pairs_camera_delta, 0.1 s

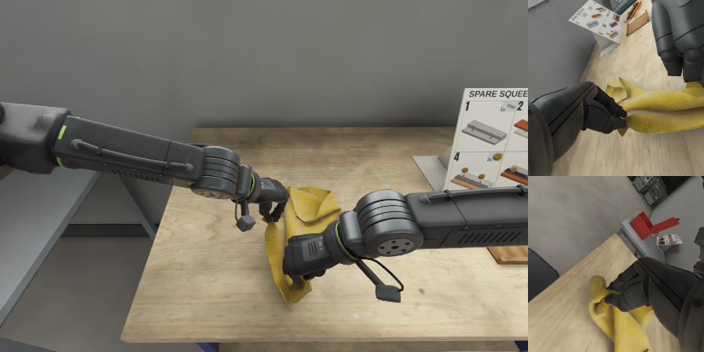R 65 187 442, -2 63 78, -100 3 -5, 0, tips 14 28 105, 20 40 105, 5 39 105, -8 36 47, -18 35 43. L 21 87 521, 3 69 72, -86 39 -34, 0, tips 12 -29 105, 21 -40 105, 6 -43 107, -9 -36 47, -18 -35 42. Base. Head 0 46. Camera 1420, 0 -70 -72

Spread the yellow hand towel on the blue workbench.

R: position x=+21 y=-59 z=-26 rotation rx=-6.1 ry=+6.2 rz=+11.4 thumb thumb_x=+3 thumb_y=+33 thumb_z=-17 index index_x=-6 index_y=-15 index_z=-8 middle middle_x=-2 middle_y=-15 middle_z=-10 ring ring_x=+0 ring_y=+0 ring_z=+0 little little_x=+0 little_y=+0 little_z=+0 | L: position x=-36 y=-27 z=-51 rotation rx=-3.6 ry=+1.1 rz=-4.6 thumb thumb_x=+5 thumb_y=-37 thumb_z=-19 index index_x=-8 index_y=+16 index_z=-8 middle middle_x=-3 middle_y=+18 middle_z=-11 ring ring_x=+0 ring_y=+0 ring_z=+0 little little_x=+1 little_y=+1 little_z=+1 | base forward=+0 left=+0 turn_left=+0.0
